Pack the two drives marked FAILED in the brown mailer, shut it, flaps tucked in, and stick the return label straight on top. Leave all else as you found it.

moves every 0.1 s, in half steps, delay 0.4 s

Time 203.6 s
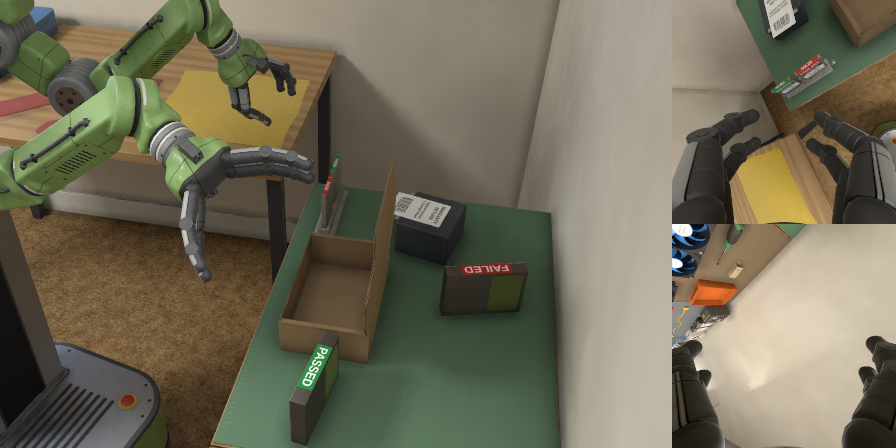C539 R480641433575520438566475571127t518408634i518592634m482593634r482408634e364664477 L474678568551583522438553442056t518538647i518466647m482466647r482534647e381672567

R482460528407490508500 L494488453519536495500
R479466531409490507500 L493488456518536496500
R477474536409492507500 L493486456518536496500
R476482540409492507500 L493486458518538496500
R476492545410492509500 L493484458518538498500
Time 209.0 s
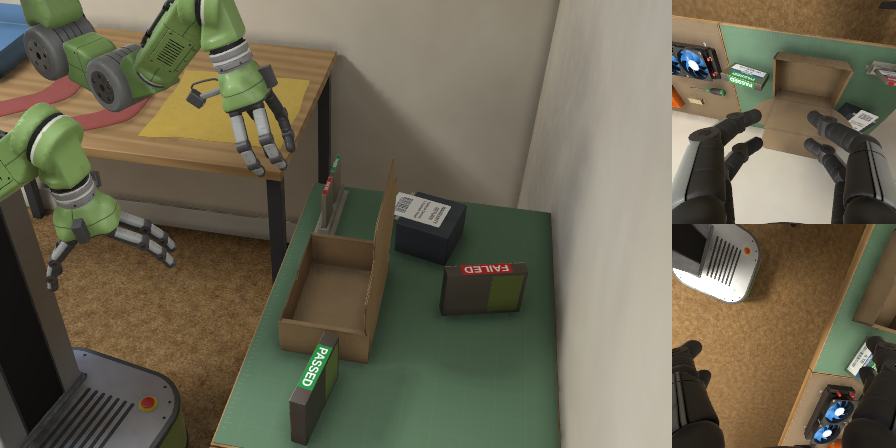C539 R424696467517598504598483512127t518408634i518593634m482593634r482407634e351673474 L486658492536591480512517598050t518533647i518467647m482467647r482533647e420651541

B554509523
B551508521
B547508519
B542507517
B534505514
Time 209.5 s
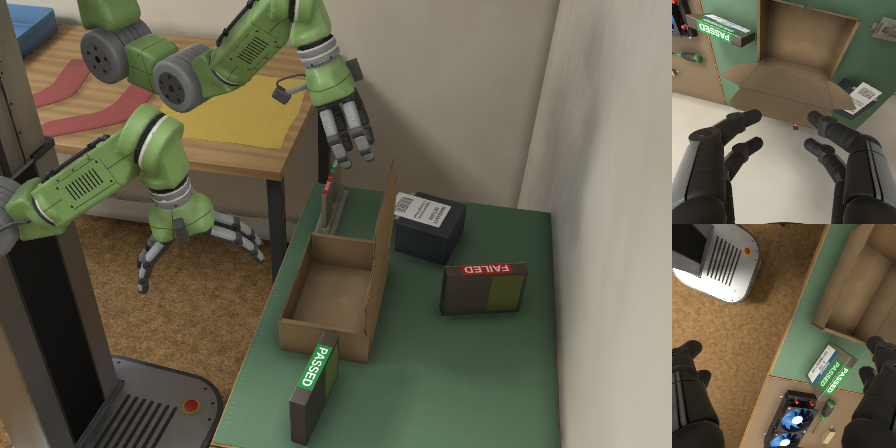C539 R459696469516598505596483521127t518408634i518592634m482593634r482407634e385673470 L519658499537591483504517598050t518533647i518467647m482467647r482533647e449651542

B526504511
B517503507
B509501504
hold
L493496498500500500500
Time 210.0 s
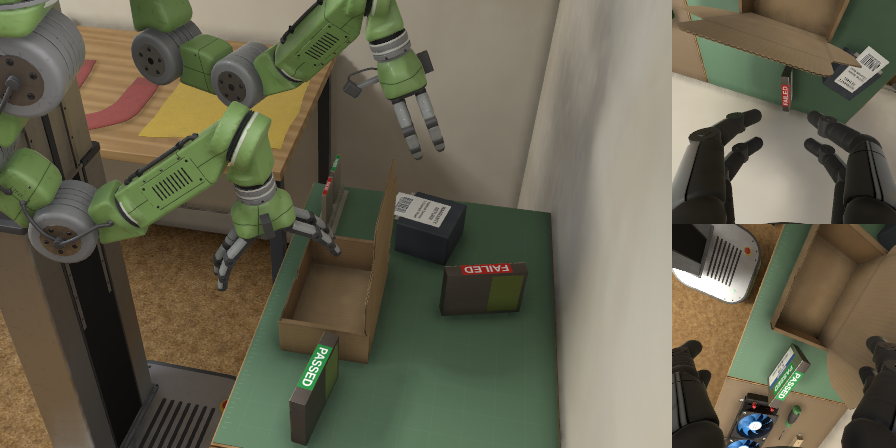C539 R485696472516599506595483527127t518408634i518593634m482593634r482407634e408672468 L543659506538591485498517598050t518533647i518467647m482467647r482533647e468651544

hold
hold
hold
hold
hold
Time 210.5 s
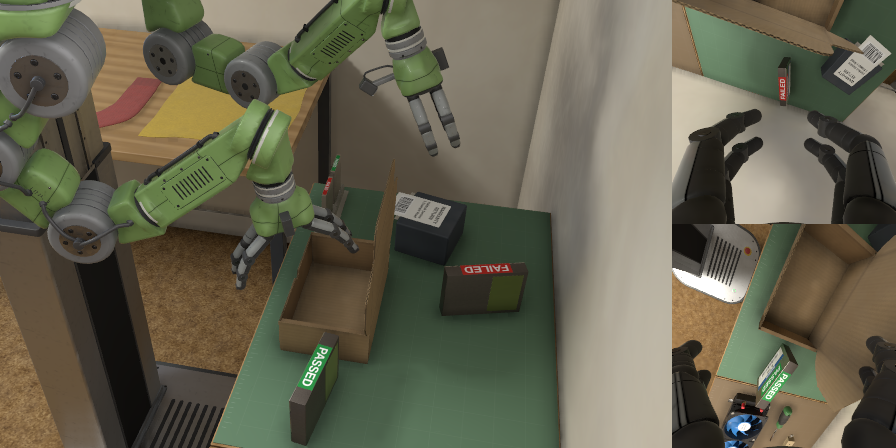C539 R488696472516598506594482528127t518407634i518592634m482593634r482407634e411672468 L545658507538591485496517598050t518533647i518467647m482467647r482533647e470651544

hold
hold
hold
L506512498501500502500
L514528493502500506500
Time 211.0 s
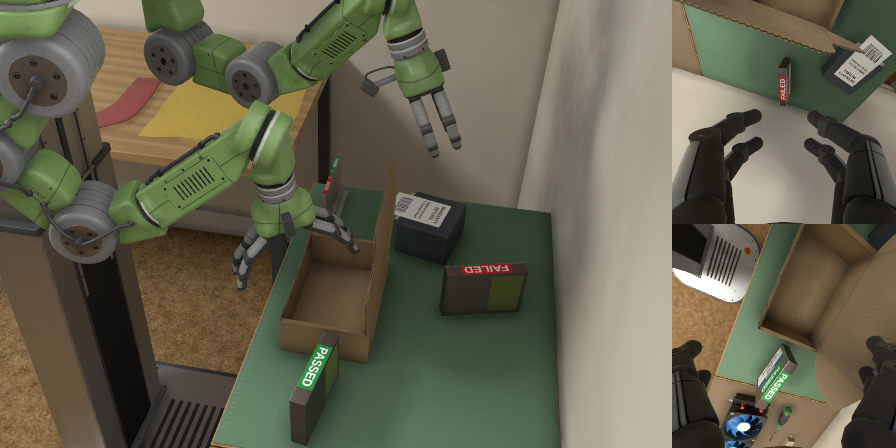C539 R489696472516598506595483528127t518408634i518593634m482593634r482407634e411673468 L546658507538591485496517598050t518533647i518467647m482467647r482533647e470651544

L527552486505498509500
L537574478508498510500
L544588474509498512500
L546594473509498514500
L544596476509498514500
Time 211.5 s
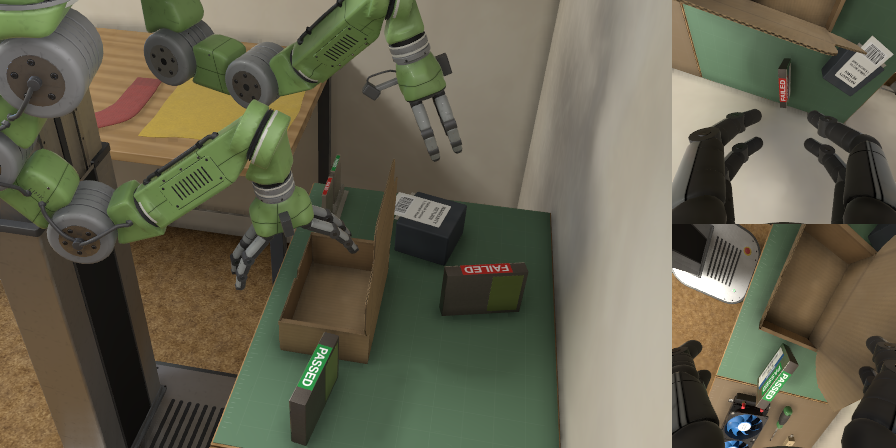C539 R488696472516598506595483528127t518408634i518593634m482593634r482407634e411673468 L548662506536593486496516599050t518533647i518467647m482467647r482533647e473652543

L541596477509498512500
L537596480508498510500
L534594483507500508500
L528582488504500505500
L520566491503500503500
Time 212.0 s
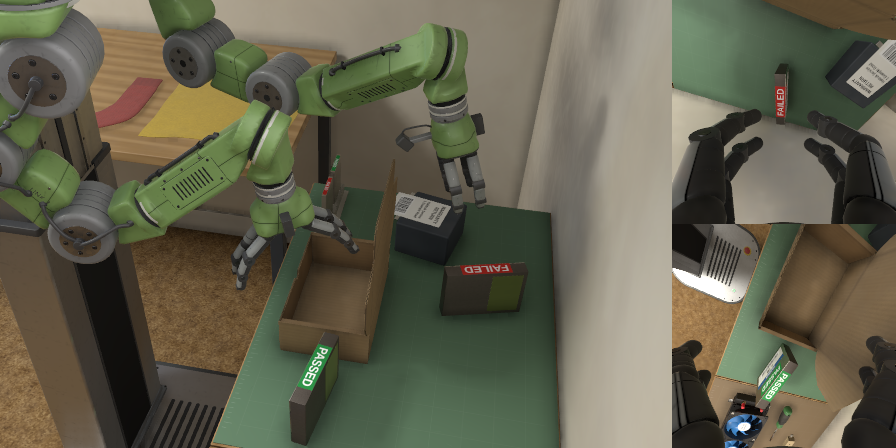C539 R488696472516598506595483528127t518408634i518593634m482593634r482407634e411673468 L560687499523597495492506599050t518533647i518467647m482467647r482533647e483653536

L512544493503500501500
L507526495
L502512499500500500500
hold
hold
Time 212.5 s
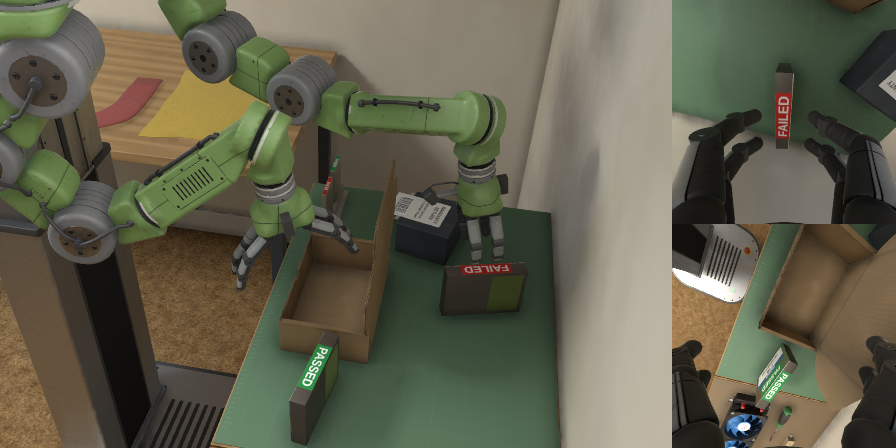C539 R488696472516598506595483528127t518408634i518593634m482593634r482407634e411673468 L568709496516599501491500600050t518533647i518467647m482467647r482533647e491651532

hold
hold
L498506501
L501516502
L503532503
L508544504t500497500i500503500m500503500r500497500
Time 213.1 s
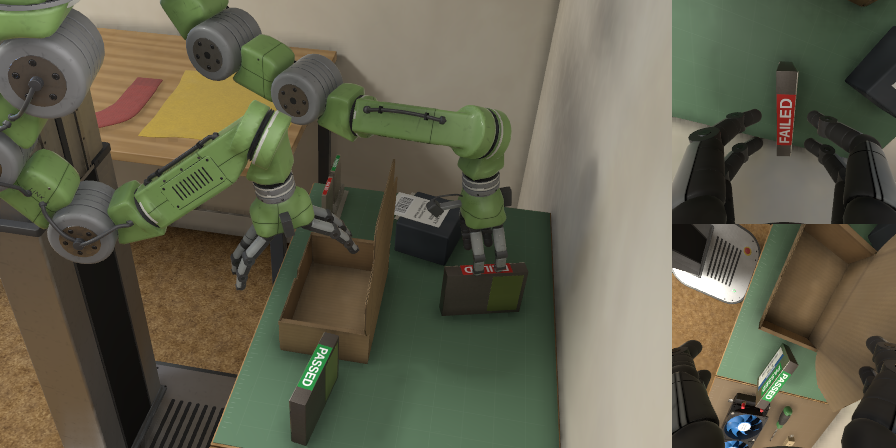C539 R488696472516598506595483528127t518408634i518592634m482593634r482407634e411673468 L569711495515599502491500600050t518533647i518467647m482467647r482533647e491651532

L508554504t500495500i500505500m500505500r500495500
L508552504t500495500i500505500m500505500r500495500
L505546502t500494500i500506500m500506500r500494500
L505536502t500494500i500506500m500506500r500494500
L503522501t500494500i500506500m500506500r500494500
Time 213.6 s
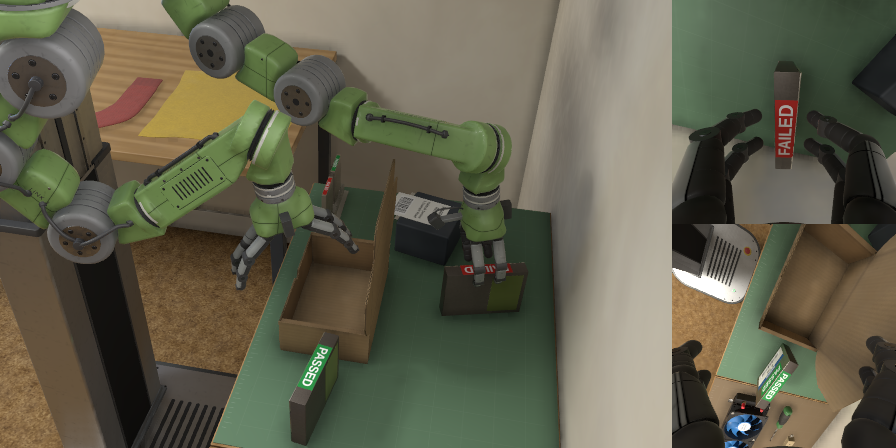C539 R488696472516598506595483528127t518408634i518593634m482593634r482407634e411673468 L570721496515599502491500600046t518531647i518469647m482469647r482531647e493651531

L499510503t500494500i500506500m500506500r500494500
Lt500494500i500506500m500506500r500494500
Lt500497500i500506500m500506500r500494500
L498498501t500500499i500506500m500506500r500494500
Lt500498499i500502499m500502499r500498499
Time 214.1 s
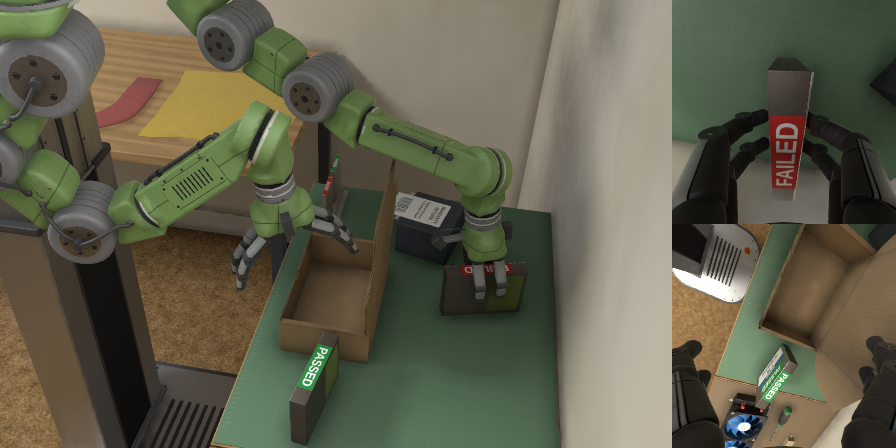C539 R488696472516598506595483528127t518408634i518593634m482593634r482407634e411673468 L572729496515599502491500600029t518522647i518477647m482477647r482523647e496649530

Lt500487496i500515494m500515494r500484494
L496498501t500477491i500528486m500528486r500470485
L496490501t500471486i500537479m500537479r500461478
L496478501499500498500i500537479m500537479
L499456503
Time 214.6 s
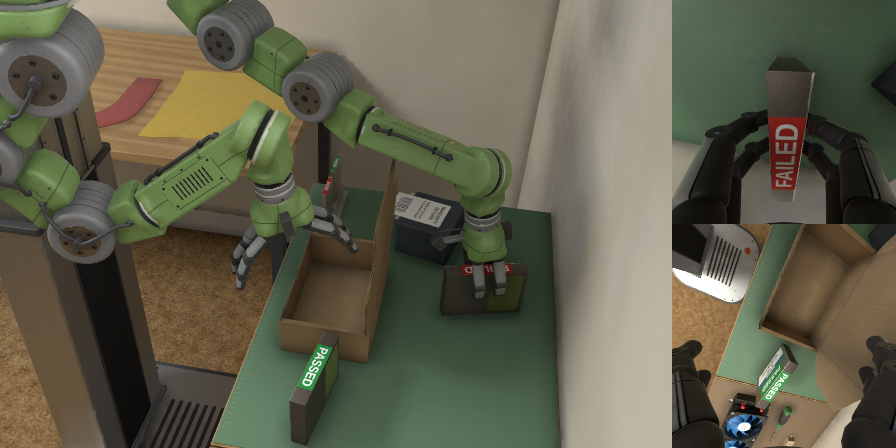C539 R488696472516598506595483528127t518408634i518593634m482593634r482407634e411673468 L572730496515599502491500600022t518520647i518482647m482482647r482520647e496649530

L499438504497502497500t500474487
L499418509495502493500
L498408513493504488500e474526522
L497396520489506483500e470532528
L494390525487506481500
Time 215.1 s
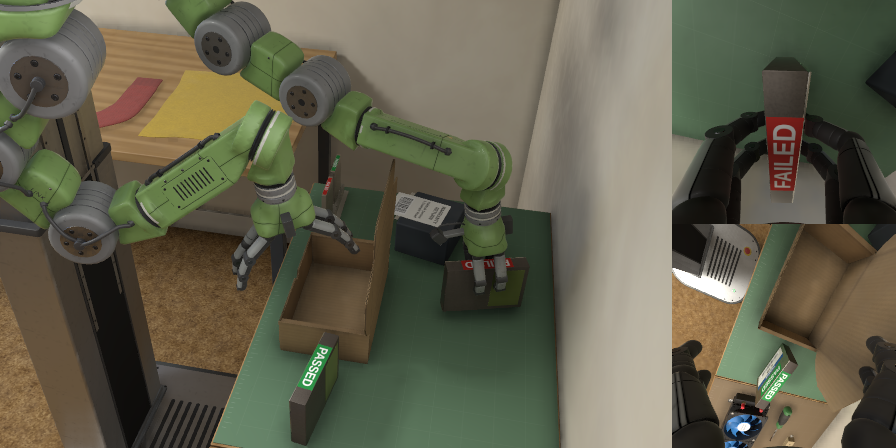C539 R489696472516598506595483528127t518408634i518593634m482593634r482407634e411672468 L572723496516599500492501600019t518517646i518482646m482482646r482517646e493651532

L491382529486508478500
L488380532486508478500
L481378535486508478500
L472378535486508478500
L462382537486508479500
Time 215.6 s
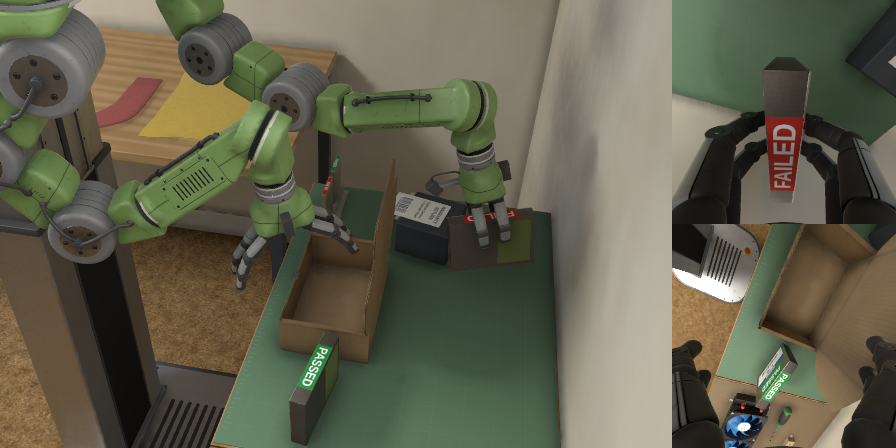C539 R488696472516598507595483528127t518408634i518592634m482593634r482407634e411672468 L571697501531594490498512599019t518517646i518482646m482482646r482517646e484659539

L454386538489508481500
L442392540489508483500
L431400540488508485500
L420410537489508487500
L410424534490508489500e454500527
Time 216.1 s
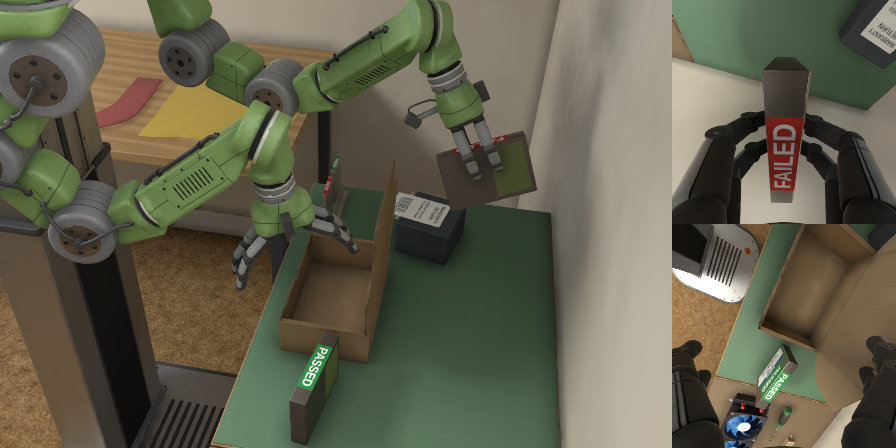C539 R488696472516598507595483528127t518408634i518593634m482593634r482407634e411672468 L564667510548584476508523597019t518518646i518482646m482482646r482517646e476660547

L399442532491508493500e448506527
L393460528492508496500e436506528
L391482522492506501500e423508528
L388500515491506503500e412514527
L389522506490506508500
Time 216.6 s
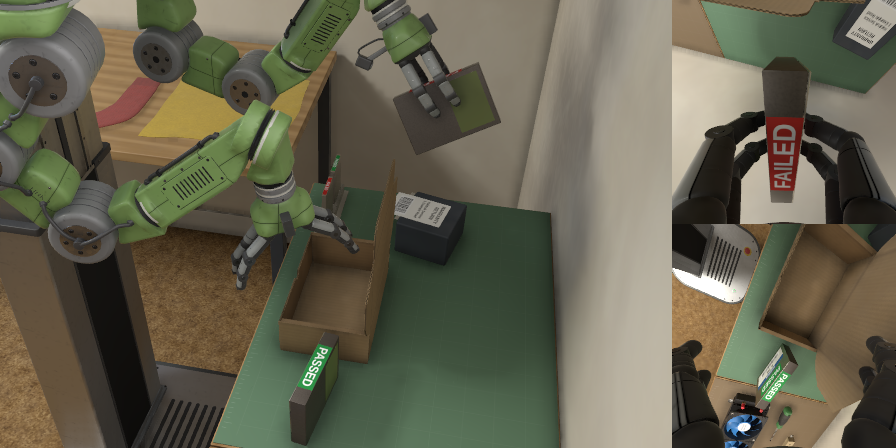C539 R488696472516598506595483528127t518408634i518592634m482593634r482407634e411672468 L542646519555575464518531593019t519518646i518482646m482482646r482518646e464660555

L393538498491508510500
L402554493489506510500
L408564486487506511500
L417574483486504514500
L427580480484504514500
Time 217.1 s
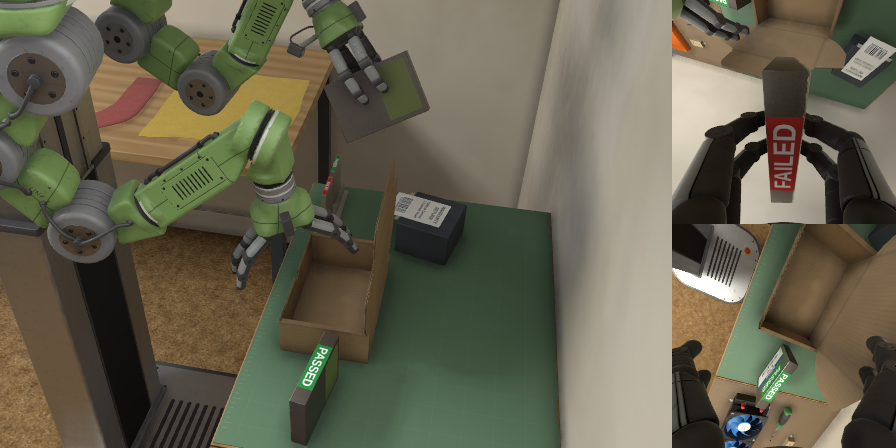C539 R488696472516598506595483528127t518408634i518593634m482593634r482407634e411672468 L514648522551574455522539589019t519518646i518482646m482482646r482518646e440665562

Re500498500 L436584476482504515500e414540533
L446584475481502513500
L454586474479500514500
L463584475477500513500e408488535
L474588475472498512500
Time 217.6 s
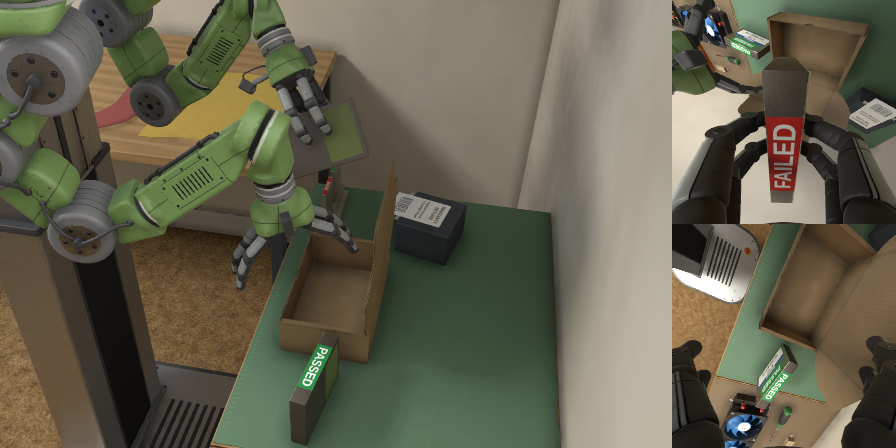C539 R488696472516598506595483528127t518407634i518593634m482593634r482407634e411672468 L494668517542571444520553582019t519518646i518482646m482482646r482518646e415677571

L482588474469496513500
L493584475466494512500
L503580480462490512500
L515568488458488513500
L522554496456486514500
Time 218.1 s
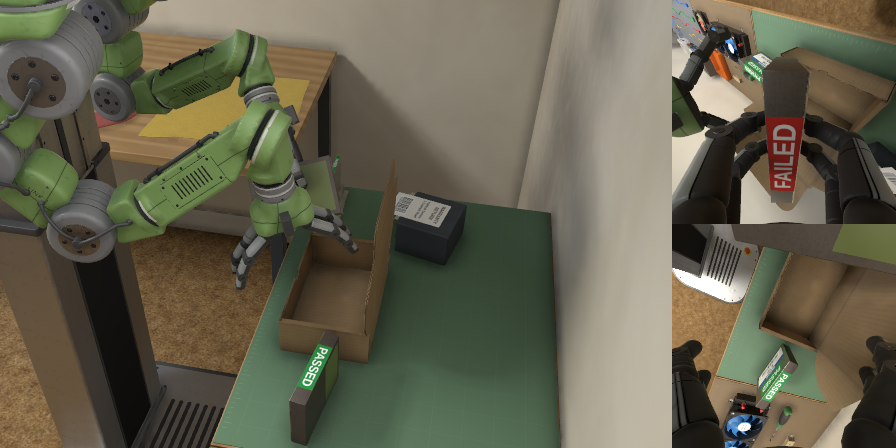C539 R488696472516598506595483528127t518407634i518592634m482593634r482407634e411672468 L485691509535561429512572568019t519518646i518482646m482482646r482518646e395677578

L526534501459484510500
L525522506467486508500
L520510508477490506500
L513502506484492504500
L506498504
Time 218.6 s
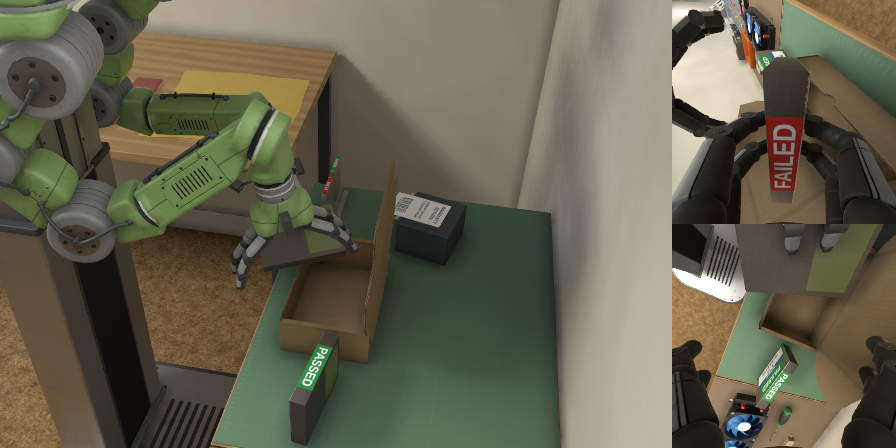C539 R488696472516598506595483528127t518408634i518593634m482593634r482407634e411672468 L489708506538536415497592538019t518518646i518482646m482482646r482518646e390679572

hold
hold
hold
R502500499 L501496497 B499500500
R506500500 L506496498 B497500500
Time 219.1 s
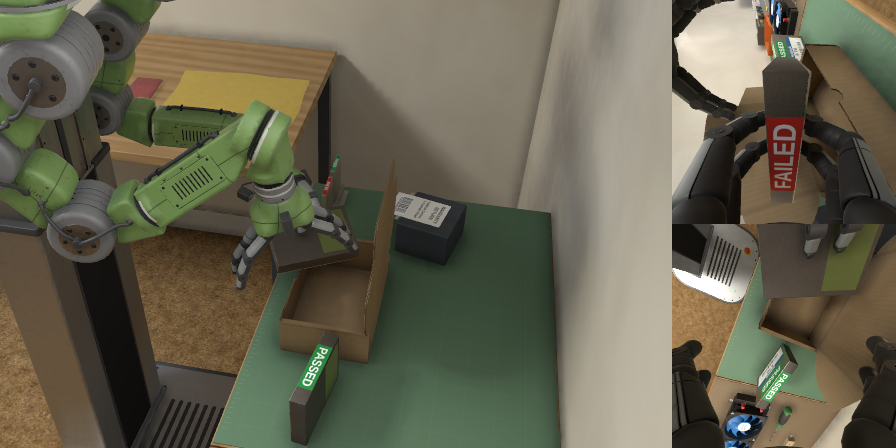C539 R488696472516598506595483528127t518408634i518593634m482593634r482407634e411672468 L493709507542527414492596526019t518518646i518482646m482482646r482518646e391680569

R510498498 L510498498 B494500500
R510498498 L511498500 B492499500
R506498500 L504496501 B494499500
L500496500
hold
hold
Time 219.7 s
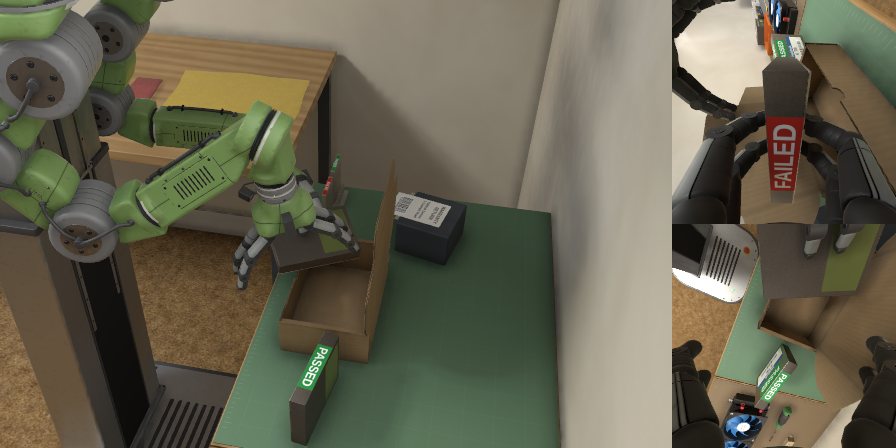C539 R489696472516599506595483528127t518408634i518593634m482593634r482407634e411672468 L493709507542527414492596526019t518518646i518482646m482482646r482518646e391681569

hold
hold
hold
hold
R498496513506502500500
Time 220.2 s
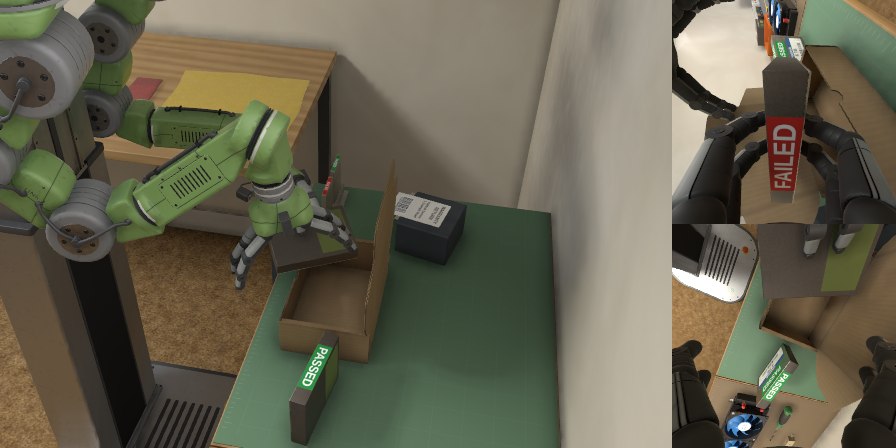C539 R488696472516598506595483528127t518408634i518593634m482593634r482407634e411672468 L493709507542527414492596526019t518518646i518482646m482482646r482518646e391681569

R505494532513506500500e498486501 Le500502500
R510494558520512501500e498476501 Le498502501
R513492578524514502500e503472501 Le498502501
R514494586521510505500e518480502
R515500584513504508500e530484506 Le500500500
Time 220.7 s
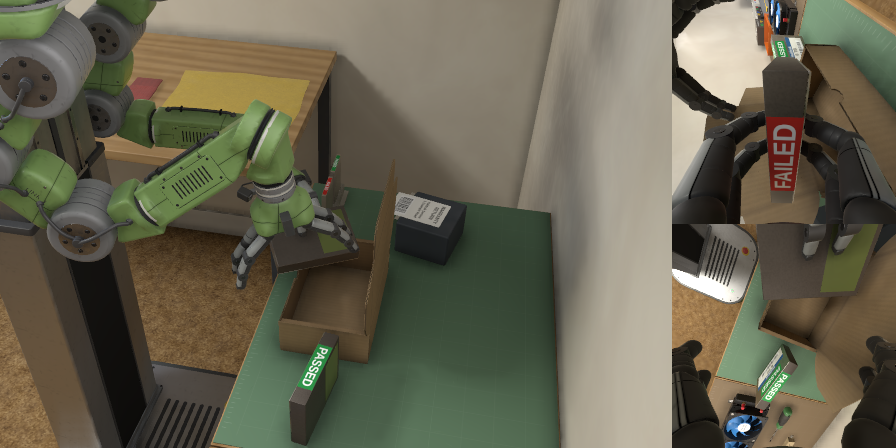C539 R489696474516598509595482526127t518408634i518593634m482593634r482407634e411671468 L493709507542527414493596526019t518518646i518482646m482482646r482518646e391681569

R515510571500494513500e546486511
R512518557489488517500e551482518 Le500500500
R509524542482484515500
R504528528481484513500
R502532516488490509500
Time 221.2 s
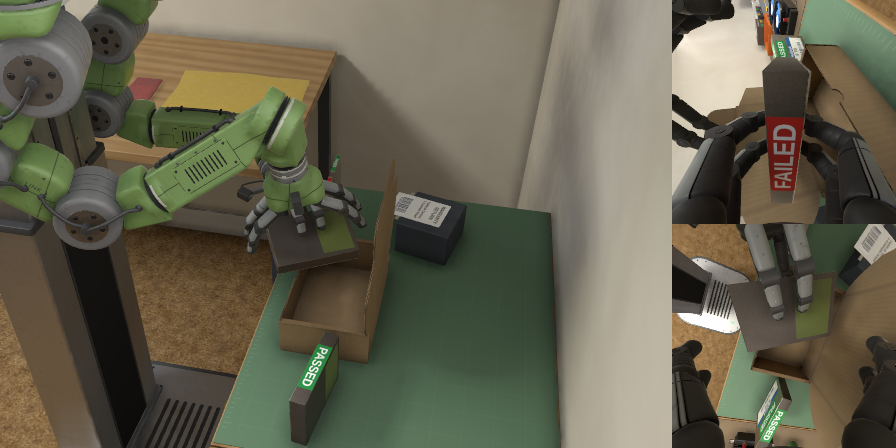C539 R492695495512597522597485516127t518408634i518592634m482593634r482407634e417665470 L493709507542527414492596526019t518518646i518482646m482482646r482518646e391681569

R499536509493494505500t500503502i500497502m500497502r500503502e506506506
R498536505t500509506i500491506m500491506r500509506e498512501 Li500537478r500464479
R497532503t500512509i500488509m500488509r500512509e494514500
R496526501t500511508i500489508m500488508r500511508
R496518501t500510506i500489507m500488507r500511507
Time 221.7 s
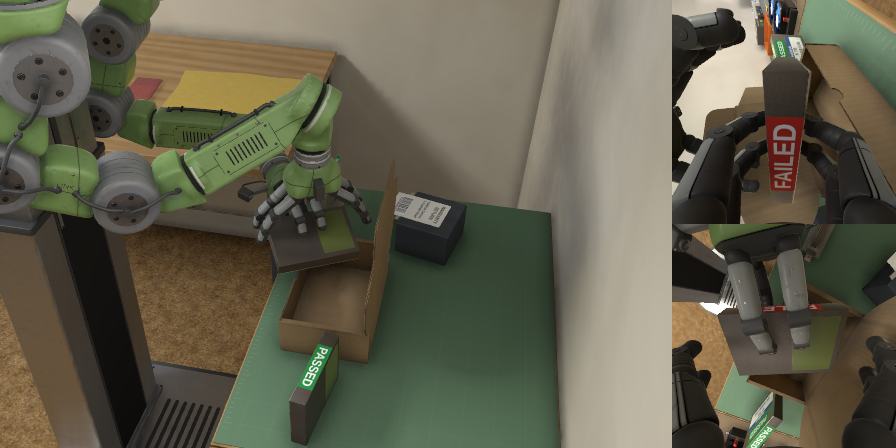C539 R494703503498600509596500528127t518408634i518592634m482593634r482408634e426663474 L493709507542527414492596526019t518518646i518482646m482482646r482518646e391681569

R498510501t500499499i500497501m500498501r500502501
Rt500510503i500482506m500485505r500517505
Rt500522507i500465510m500468509r500534509
Rt500531508i500454509m500455508r500547509
Rr500547509
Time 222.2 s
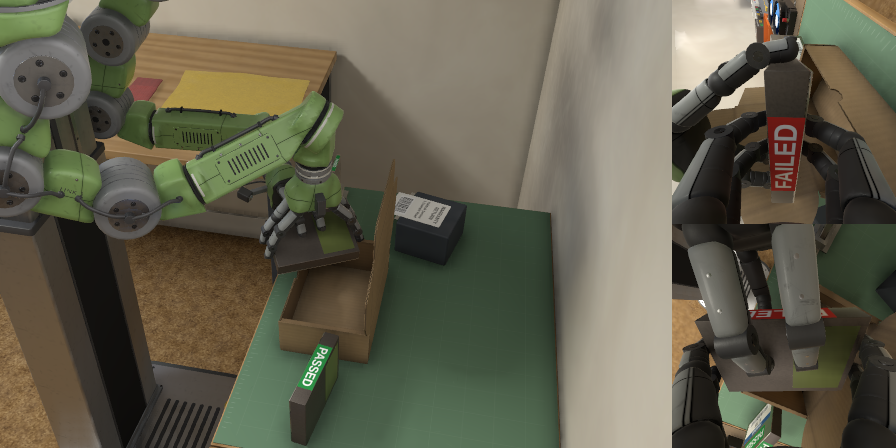C539 R494710504497600508596500529127t518418642i518583642m482581643r482418642e425666474 L493710507542527414492596527019t518519646i518483646m482483646r482519646e391682569

hold
Rt500528508
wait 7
L500494500
R498504501t500529508i500458509m500458508 B499500500
hold
hold
R496504499 Li500535480
hold
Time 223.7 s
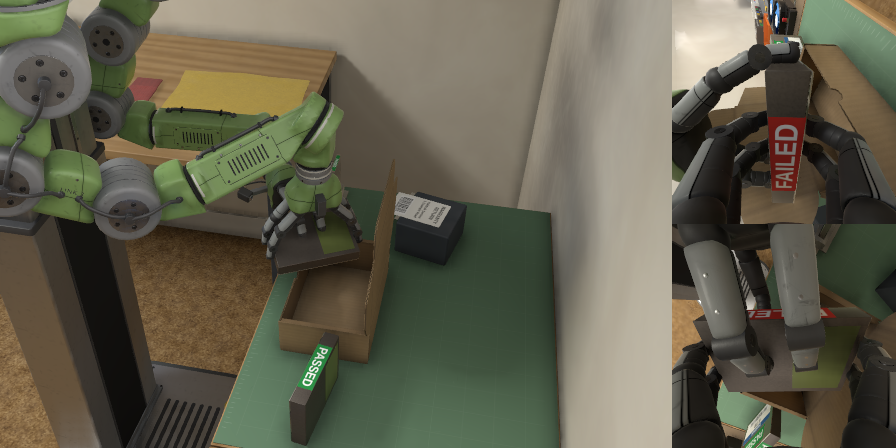C539 R494710504498600508596500529127t518420642i518579643m482578643r482420642e425666474 L493709507542527414492596527019t518519646i518483646m482483646r482519646e391682569

hold
R498498501 L498498501500500500500 B497500500
B487499500
B472497500
B458495499
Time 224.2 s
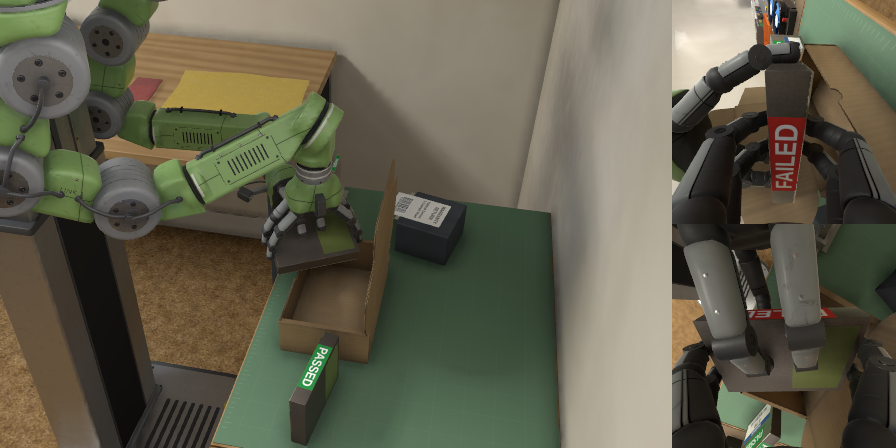C539 R494710504498600508596500529127t518420642i518579643m482578643r482420642e425666474 L493709507542527414492596527019t518519646i518483646m482483646r482519646e391682569

R483494500 B450494499
B450495499
B458496499
Rt500530508i500459508m500459508r500547508 B471497499
hold
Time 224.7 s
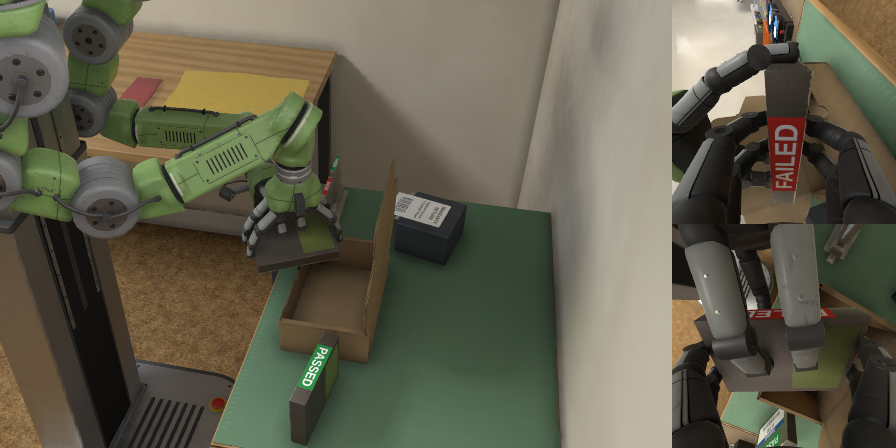C539 R478710505497600508596500529127t518420642i518579643m482578643r482420643e408666475 L477710508542528414492596527019t518519646i518483646m482483646r482519646e374682570

hold
hold
hold
hold
hold
